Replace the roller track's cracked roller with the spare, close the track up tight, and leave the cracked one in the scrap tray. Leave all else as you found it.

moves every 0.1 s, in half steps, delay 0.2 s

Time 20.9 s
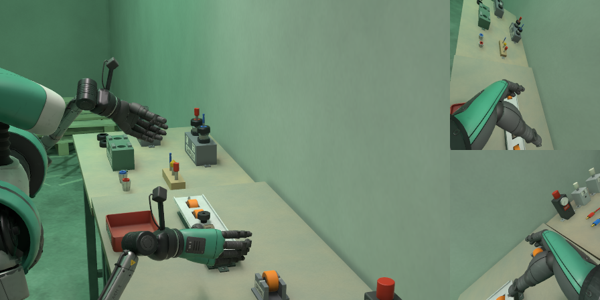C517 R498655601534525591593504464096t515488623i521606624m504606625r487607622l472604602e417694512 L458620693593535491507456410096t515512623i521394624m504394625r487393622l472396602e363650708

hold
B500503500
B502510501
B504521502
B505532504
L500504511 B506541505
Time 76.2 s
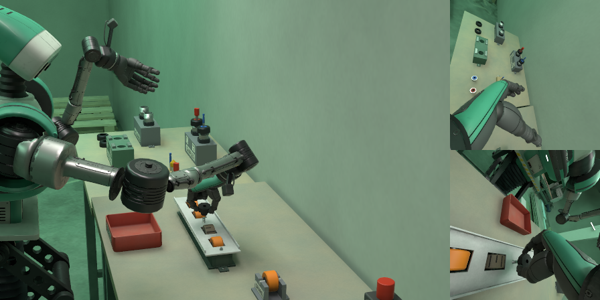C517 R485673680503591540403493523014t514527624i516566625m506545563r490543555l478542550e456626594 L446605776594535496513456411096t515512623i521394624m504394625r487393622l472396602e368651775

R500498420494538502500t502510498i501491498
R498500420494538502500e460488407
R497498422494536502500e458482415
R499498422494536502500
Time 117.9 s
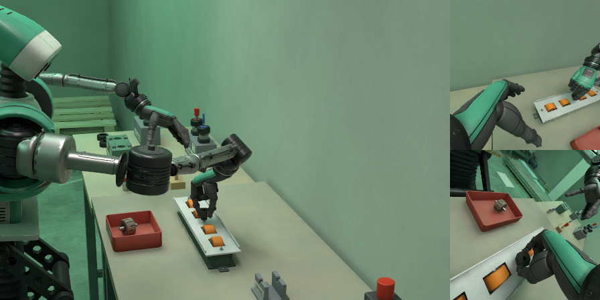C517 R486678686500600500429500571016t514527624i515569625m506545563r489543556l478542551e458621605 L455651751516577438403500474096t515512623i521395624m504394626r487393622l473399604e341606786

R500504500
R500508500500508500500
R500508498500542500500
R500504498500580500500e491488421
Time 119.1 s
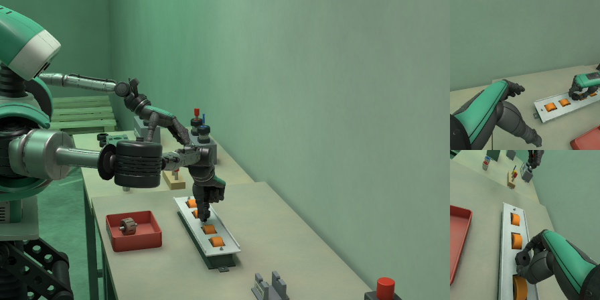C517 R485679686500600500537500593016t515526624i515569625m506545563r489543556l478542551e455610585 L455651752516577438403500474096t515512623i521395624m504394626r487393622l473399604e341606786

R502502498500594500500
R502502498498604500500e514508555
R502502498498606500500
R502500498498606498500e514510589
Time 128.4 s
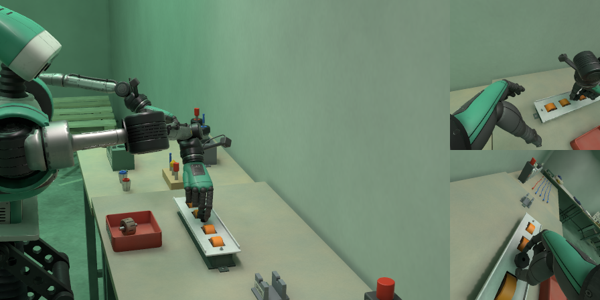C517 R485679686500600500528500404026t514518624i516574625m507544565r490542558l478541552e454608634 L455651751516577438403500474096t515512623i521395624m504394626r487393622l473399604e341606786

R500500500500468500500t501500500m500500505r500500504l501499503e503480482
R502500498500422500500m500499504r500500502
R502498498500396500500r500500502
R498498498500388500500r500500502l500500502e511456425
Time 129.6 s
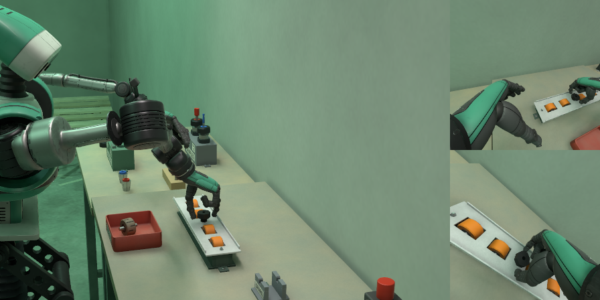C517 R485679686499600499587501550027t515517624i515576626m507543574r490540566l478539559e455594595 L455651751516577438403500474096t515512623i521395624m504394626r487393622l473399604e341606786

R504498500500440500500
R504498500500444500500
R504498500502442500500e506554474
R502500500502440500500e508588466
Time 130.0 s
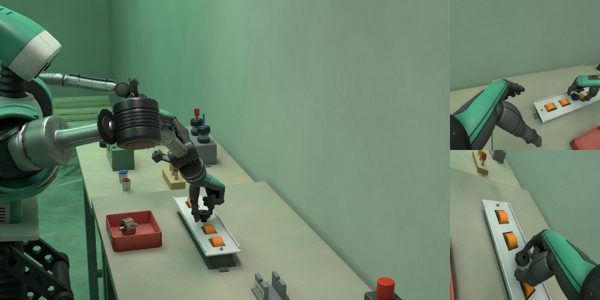C517 R485679686500600499548501588027t515517624i515576626m507543574r490540566l478539559e454592592 L455651752516577438403500474096t515512623i521395624m504394626r487393622l473399604e341606786

R500502498500438502500e507594480
R500502500500434500500e506592500
R500500500500418500500e506588523
R498500500500400500500
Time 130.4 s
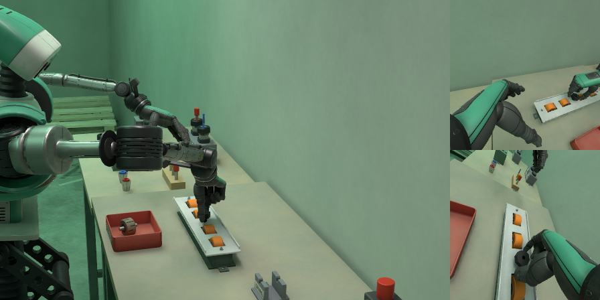C517 R485679686499600499506501600027t515517624i515576626m507543574r490540566l478539559e456611588 L455651751516577438403500474096t515512623i521395624m504394626r487393622l473399604e341606786

R498500502502390500500
R500498502502386500500e510516609
R500498502500386500500
R500498502498386498500e492490638
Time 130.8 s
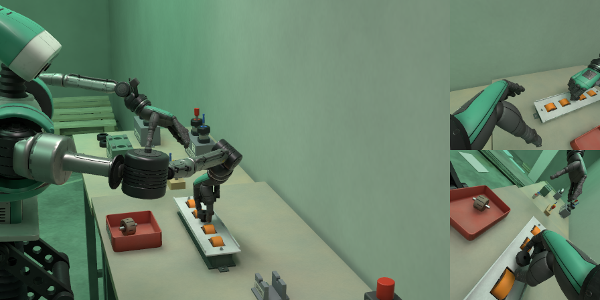C517 R486679686500600500439500579027t515517624i515576626m507543574r490540566l478539559e458621604 L455651751516577438403500474096t515512623i521395624m504394626r487393622l473399604e341606786

R498498502498386498500
R500496500498390498500t500503500i500495500
R500496500498410498500t500509500i500493500
R502496500498434496500t500511500i500493500
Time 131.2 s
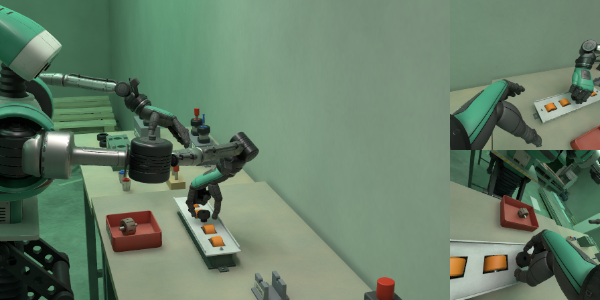C517 R485679686499600501400499508027t515517624i515575626m507543574r490540566l478539559e454620632 L455651752516577438403500474096t515512623i521395624m504394626r487393622l473399604e341606786

R502498498496464496500t500505500i500493500
R502498498496486498500t500502499i501495499
Rt500510497i502489497m500500498r500500498l501501499
Rt501519495i503482494m500500497r500500497l501501497
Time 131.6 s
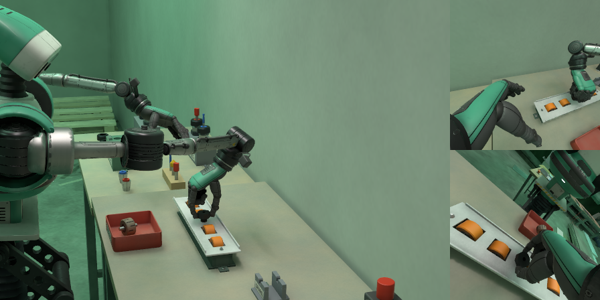C517 R485679686499600501405499469018t516523625i515568626m507543574r490540566l478539559e450620641 L455651751516577438403500474096t515512623i521395624m504394626r487393622l473399604e341606786

R502498500498508496500t501521494i503480493m500500497
R502498498500546498500t501522494i503479493m500500497r500500497l501500497e523492452
R502498498500588498500m500500497r500500497
R502498498500608500500m500500497l500500498
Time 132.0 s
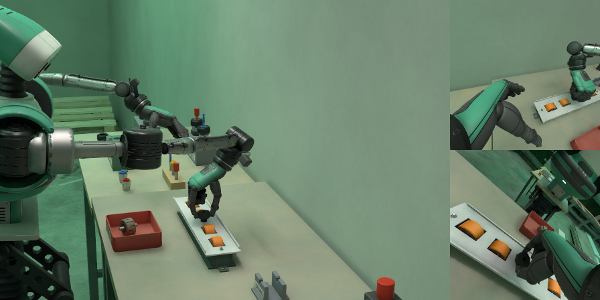C517 R485679686500600500403500474016t516524624i516567625m507543571r490540563l479540556e452619638 L455651752516577438403500474096t515512623i521395624m504394626r487393622l473399604e341606786

R504498498500614500500m500500497r500500497l500500498e530504364
R504498498500616500500
R502498498500616498500t503520494i503478493m500500497r500501497l500501498e503492364
R504498498502614498500
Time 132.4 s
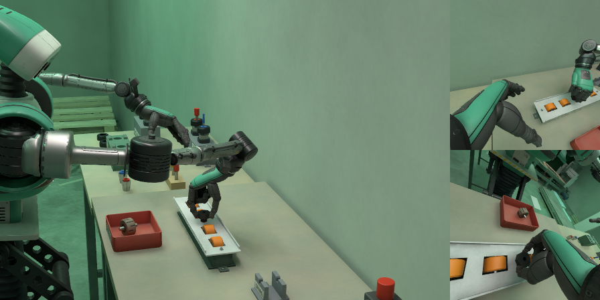C517 R485679686500600499413501549015t515525624i516568625m507543567r490540560l479540554e458620611 L455651751516577438403500474096t515512623i521395624m504394626r487393622l473399604e341606786

R504498496502612498500e487472397
R504498496502600498500m500501498r500501499l500501499e487456423
R504498496502588498500e489442451
R504498496500580500500
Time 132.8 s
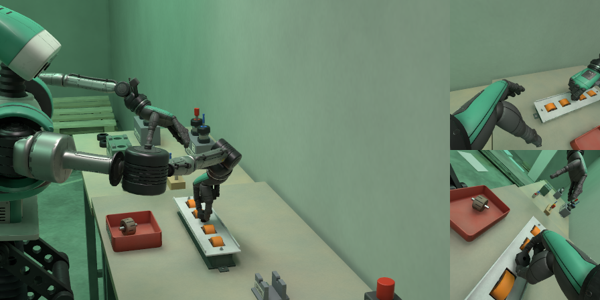C517 R485679686500600499475501597015t516526624i516568626m507543564r490541557l478541552e456614590 L455651752516577438403500474096t515512623i521395624m504394626r487393622l473399604e341606786

R502498496500574500500m500501499r500501499l500501499
R502498496500568498500e496436506
R502498496500566498500
R502500494498570500500
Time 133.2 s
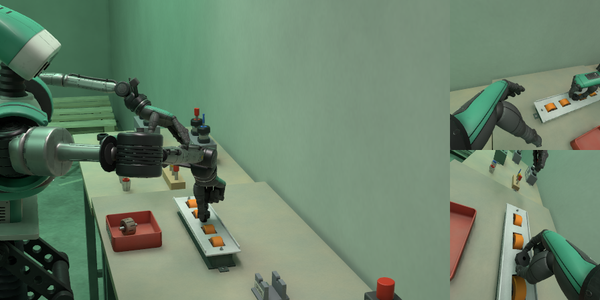C517 R485679686499600500530501595016t516526624i516568626m507545563r490542556l478542551e455602588 L455651752516577438403500474096t515512623i521395624m504394626r487393622l473399604e341606786

R502500496498578500500
R502498496500584498500e508498535
R502498496500596498500
R502498496498606498500e513504575
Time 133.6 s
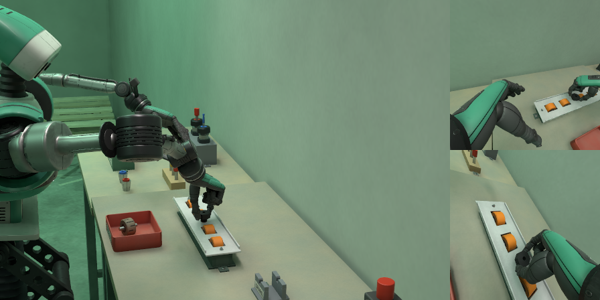C517 R485679686499600500574501567016t517526624i516568626m507545562r490542556l478542551e456599592 L455651752516577438403500474096t515512623i521395624m504394626r487393622l473399604e341606786

R502498498498612498500
R500498498498614498500e505510597
R500498498498614500500
R500498498498612500500
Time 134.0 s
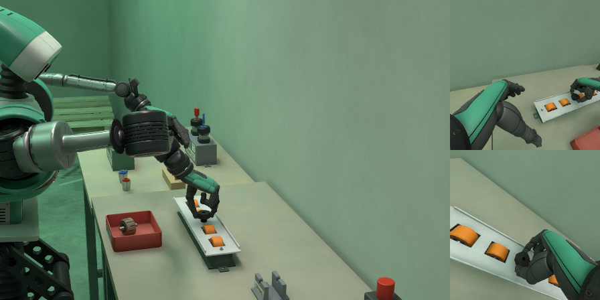C517 R485679686500600501600500496017t517524624i516567625m507545562r490542556l478542551e458601609 L455651752516577438403500474096t515512623i521395624m504394626r487393622l473399604e341606786

R498496498498612500500e490534586
R498496498500610500500
R498496498500592500500
R498496498498568500500t501518496i502483495r500501500
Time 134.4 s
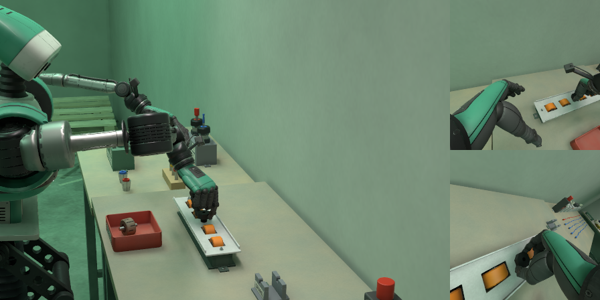C517 R486679686500600500565500424017t517524624i516567625m507545562r490542556l478542551e456608627 L455651751516577438403500474096t515512623i521395624m504394626r487393622l473399604e341606786

R498496498498538500500t500507499i500493499
Rt500499500i500501500r500499500
Ri500501500r500499500
Rt500499500i500502500
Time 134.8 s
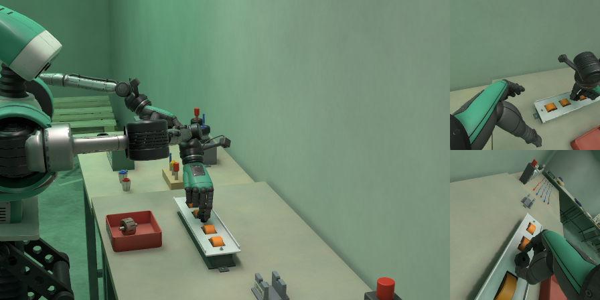C517 R486679686500600500527500404018t516523625i516567626m507545562r490543556l478542551e455612633 L456651752516577438403500474096t515512623i521395624m504394626r487393622l473399604e341606786

Rt500498500i500502500
R500500500t500496500i500506500m500500501r500500501l500500501
Rt500495500i500506500m500499505r500500503l500498503
Rt499498500m500498507r500499504l501497504
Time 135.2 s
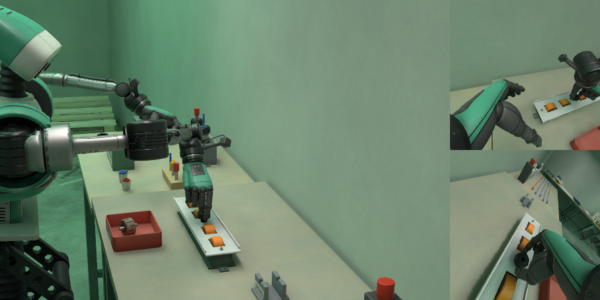C517 R485679686500600500527500404022t516521625i516570626m507545562r490542556l478542551e455612633 L455651751516577438403500474096t515512623i521395624m504394626r487393622l473399604e341606786

Rm500498508r500499507l501499503
R500500500m499500506l501498503
Ri499501500m499500504r500499504l501498503
R500502500502496500500r500500502l501499503
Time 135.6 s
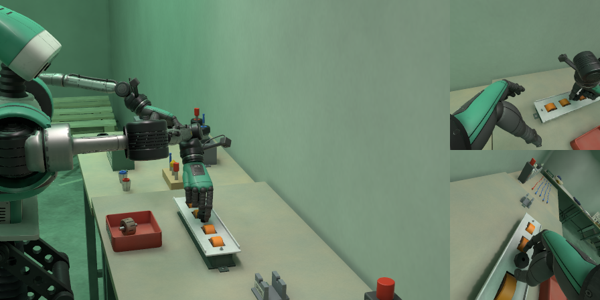C517 R485679686500600500528500404027t516518625i516575626m507543571r491541562l478540555e455612633 L455651751516577438403500474096t515512623i521395624m504394626r487393622l473399604e341606786

R500502500502462500500m500500502r500500502e508480478
R502500498500422500500
R502498498500402500500l500500501
R500498498500396500500e513464431
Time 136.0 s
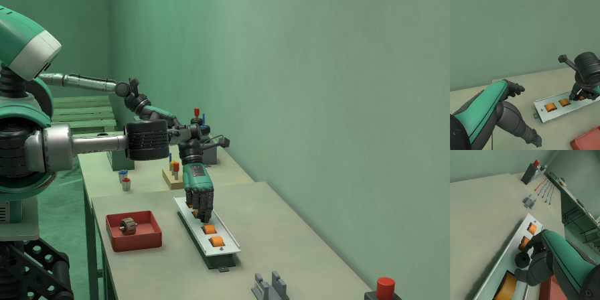C517 R486679686500600500545500411027t515518625i515576626m506543574r491540566l479538558e456609628 L455651752516577438403500474096t515512623i521395624m504394626r487393622l473399604e341606786

R500498498500396500500l500500501
R500500498500396500500l500501501e504466416
R500500500500398500500
R500498500502398500500
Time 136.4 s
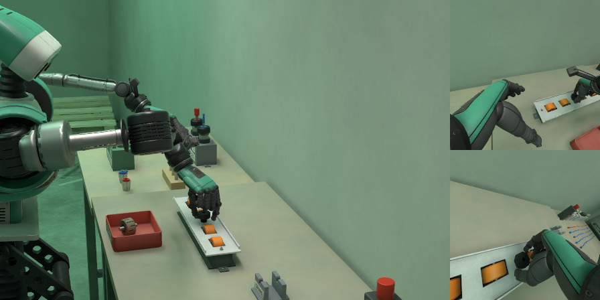C517 R486679686500600500594500467027t515518625i515576626m506543574r491540566l479538559e458602612 L455651751516577438403500474096t515512623i521395624m504394626r487393622l473399604e341606786

R500500498502396502500e492492415
R500500498500398502500
R502498500502406500500e488490445
R502498500502414500500
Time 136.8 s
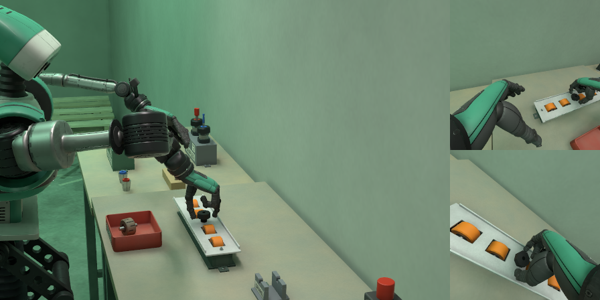C517 R485680686500600499591501541027t515518625i515576626m506543574r491540566l479539560e457599595 L455651751516577438403500474096t515512623i521395624m504394626r487393622l473399604e341606786

R502498498502422502500e493478483
R502500498502432502500
R506496502502438500500e501530484
R504500502500438500500
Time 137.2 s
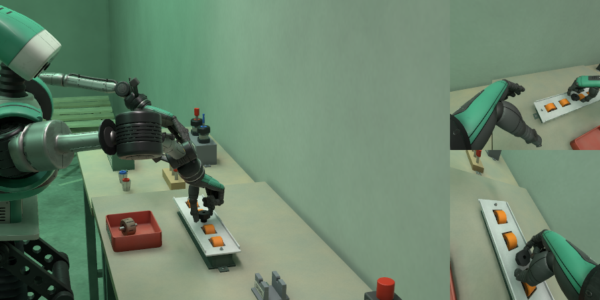C517 R485679686500600499550501587027t515518625i515576626m506543574r491540566l479539560e455596590 L455651751516577438403500474096t515512623i521395624m504394626r487393622l473399604e341606786

R502500500500432500500e505588486
R500498502502424500500e504602500
R500502498502416502500
R500502500500406500500
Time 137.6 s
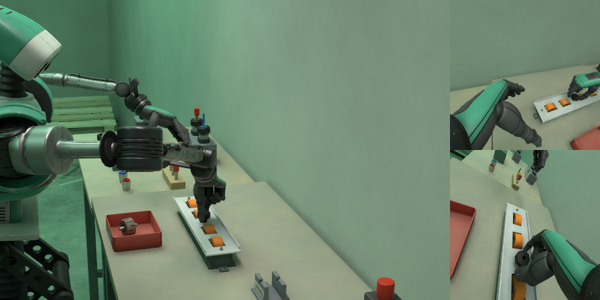C517 R485679686500600499505501600027t515518625i515576626m506543574r491540566l479539560e456613588 L455651751516577438403500474096t515512623i521395624m504394626r487393622l473399604e341606786

R500500502500398500500
R500498502500396500500
R498498500500396500500
R498500500500394498500e498494622
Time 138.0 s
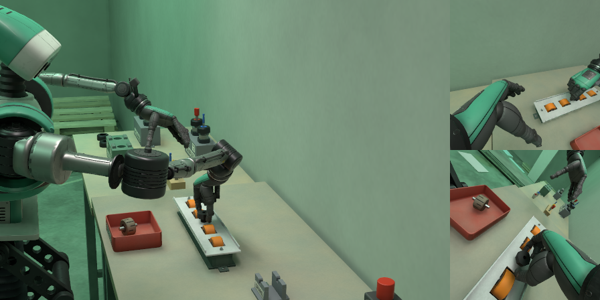C517 R486679686499600500440500580027t515518625i515576626m506543574r491540566l479539560e458621603 L455651751516577438403500474096t515512623i521395624m504394626r487393622l473399604e341606786

R500500500500394498500
R502498500498396498500
R500496500498404498500t499505500i500494500
R500496500496422498500t499510500i500488500
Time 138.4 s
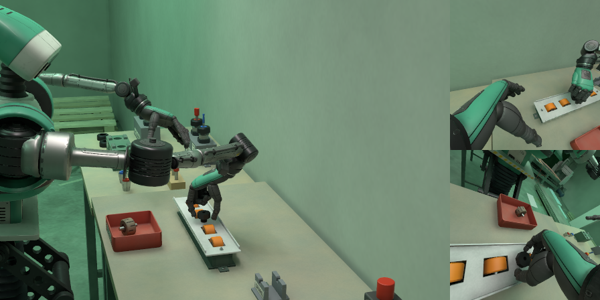C517 R485680686499600501401499516027t515518625i515576626m506543574r491540566l479539560e455621629 L455651751516577438403500474096t515512623i521395624m504394626r487393622l473399604e341606786

R502496498496446496500t500504499i501495499
R502498498498474496500t501511498i501489497m500500498r500500498l500500498
R502498498498492496500t501519495i502484495m500500497r500500497
Rt501522494i502481494m500500497l501500497
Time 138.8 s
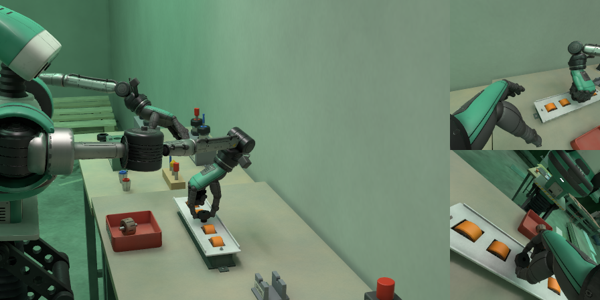C517 R485679686499600501405499467019t515522624i515569625m506543574r491540566l479539559e450620641 L455651752516577438403500474096t515512623i521395624m504394626r487393622l473399604e341606786

Rt502522494i503481494m500500497r499500497
Rm500500497r499500497l501500498
Rm500500497r500500497l500500498
Rm500500497r500500497l500500498
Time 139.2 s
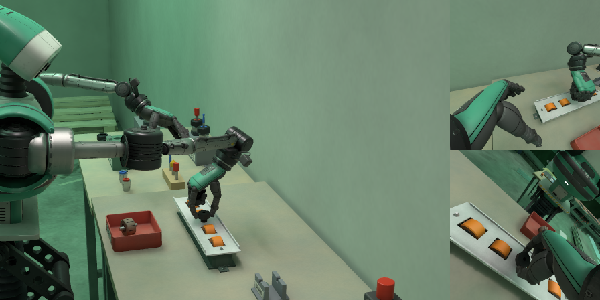C517 R485679686500600500406500466016t515525624i515567625m506543570r490540562l479539556e450620641 L455651752516577438403500474096t515512623i521395624m504394626r487393622l473399604e341606786

R502498498
Rm500500497r500501497l500501498
hold
Ri503480494m500500497r500501498l500501498
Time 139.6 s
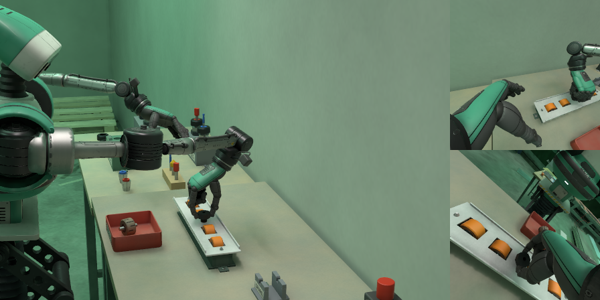C517 R485679686500600500406500466016t515525624i515568625m506543567r490540559l479539554e450620642 L455651752516577438403500474096t515512623i521395624m504394626r487393622l473399604e341606786

R502498498500502500500
R502498498500534500500
R502498498500574500500m500501499r500501499l500501499e531500426
R502498498500598500500
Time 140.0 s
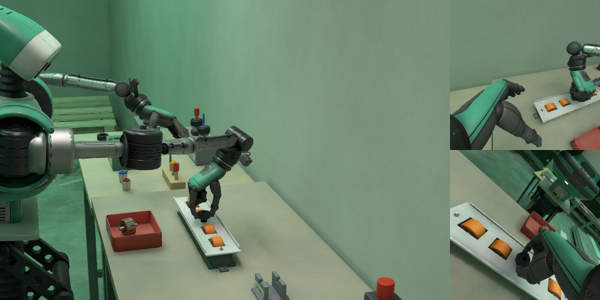C517 R485679686500600500405500469015t515525624i516568625m506543564r490541557l478541552e451620640 L455651752516577438403500474096t515512623i521395624m504394626r487393622l473399604e341606786

R502498498500606500500e533504372
R502498498502608500500i502480494m500501499r499501499
R502498498502606500500e511502368
R504498498502606500500
